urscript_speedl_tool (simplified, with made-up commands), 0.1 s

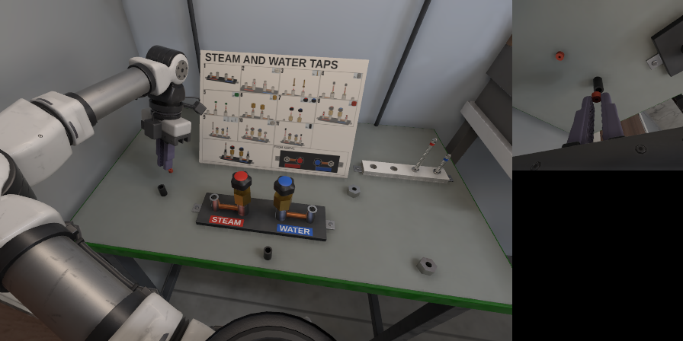R -221 425 439, -20 94 -27, 83 1 -56, 11. Base. Head 8 46. Camera 514, 0 72 70, 100 0 0

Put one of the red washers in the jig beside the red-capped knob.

speedl(in_tool([-0.043, 0.210, -0.022, -0.46, -0.01, -1.19]), a=5)
rq_move(239)
set_base([0.000, 0.000, 0.00])
set_head([0.00, 0.00])
